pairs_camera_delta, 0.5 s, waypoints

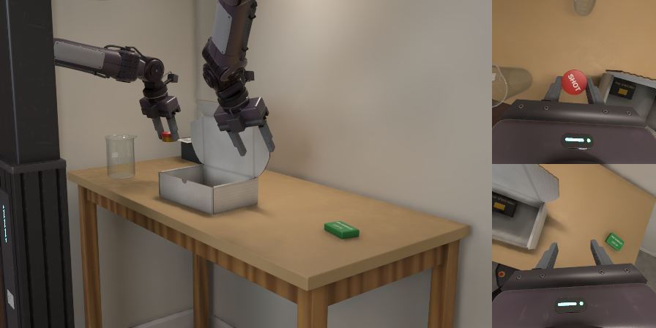R 24 -37 1465, 36 78 51, 88 -11 -46, 64. L -227 -83 1837, 20 86 47, 80 13 -59, 45. Base. Camera 450, 0 -98 -21

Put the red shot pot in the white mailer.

R: position x=+0 y=+0 z=+1 | L: position x=+61 y=+59 z=-131 rotation rx=+0.0 ry=+10.7 rz=+2.0 grip=-6 | base forward=+0 left=+0 turn_left=+0.0
